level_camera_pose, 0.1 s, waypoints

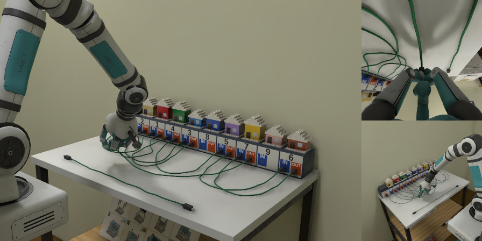R -209 451 1298, -32 85 42, -88 -43 20, 17, tips 0 14 125, -14 8 107, 9 7 144, 16 -19 81, -9 -6 143. Base. Camera 504, 0 27 96, 100 -2 0
R448613575468585542412457520017t500500500i500500500m500500500r500500500l500500500 B500500500

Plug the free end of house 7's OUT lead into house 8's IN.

R456613582482585550421457544023t500514475i494499488m484487485r497502512l517511486
